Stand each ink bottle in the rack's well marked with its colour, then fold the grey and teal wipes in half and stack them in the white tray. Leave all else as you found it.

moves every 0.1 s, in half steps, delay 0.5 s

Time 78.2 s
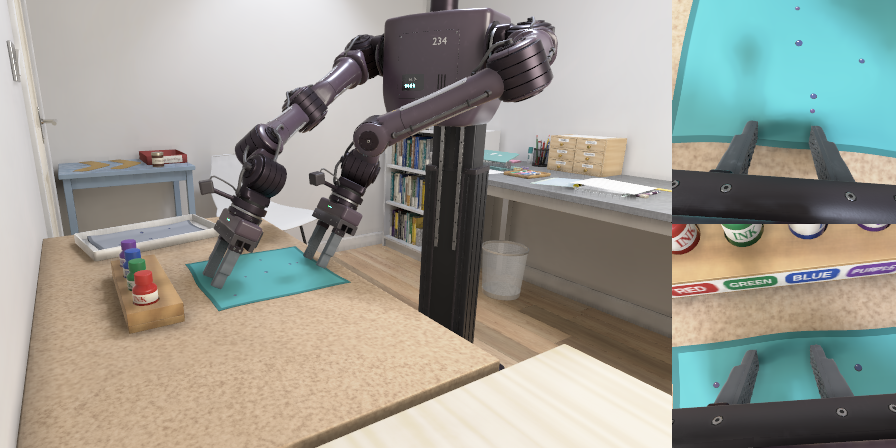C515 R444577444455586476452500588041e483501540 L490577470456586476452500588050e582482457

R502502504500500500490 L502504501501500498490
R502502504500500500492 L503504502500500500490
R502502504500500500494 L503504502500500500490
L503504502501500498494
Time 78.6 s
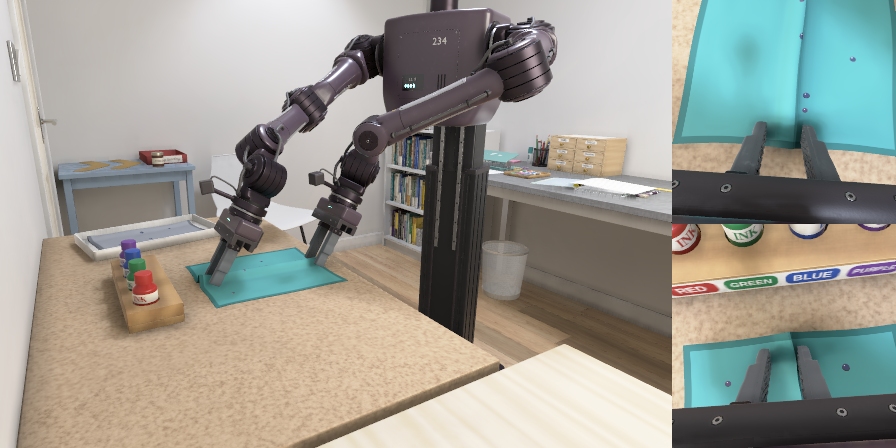C515 R443577444456586476452500588021e483501540 L490577470455586476452500588031e582482457

L503504502501500498494
L503504502501500498495
L503504502501500498495e492494502
Le492494502
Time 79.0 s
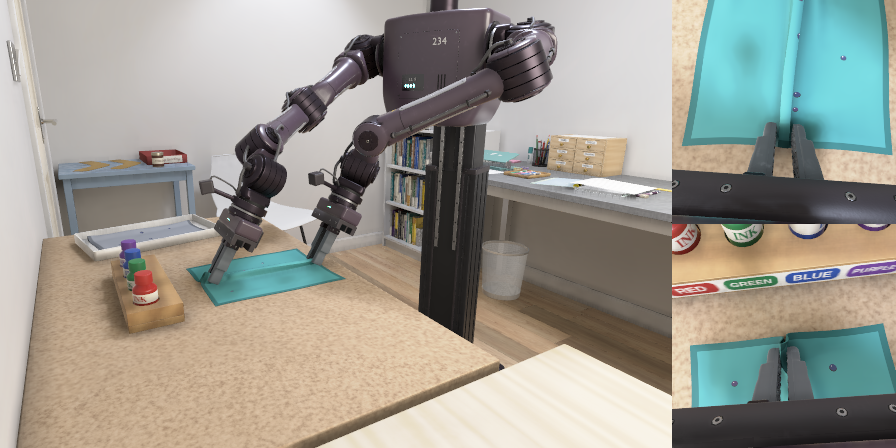C515 R444577444455586475452500588003e483501540 L490577470455586476452500588012e583482457

hold
hold
hold
hold
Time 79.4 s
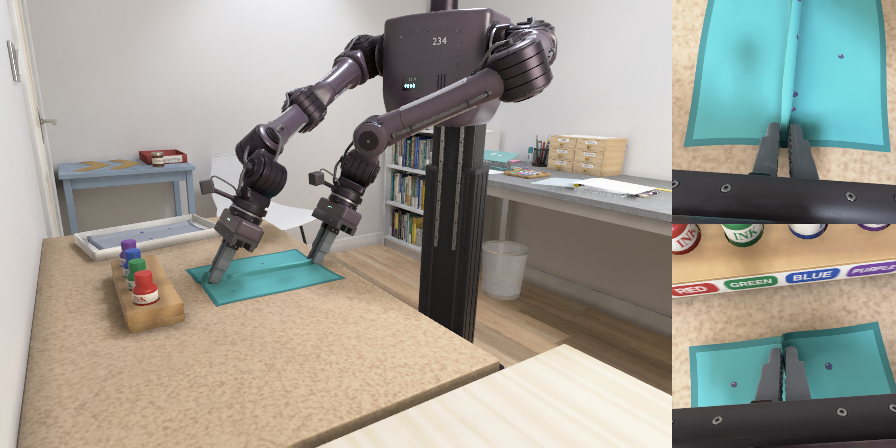C515 R444577444455586475452500588003e483501540 L490577470455586476452500588009e582481457

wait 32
R502478504501500498500 L503480502
R501452503 L503454502
R501424503e481478501 L502424501
R501406505e480470498 L501406503
R502396504e488470493 L502398501
R502394504 L502396501
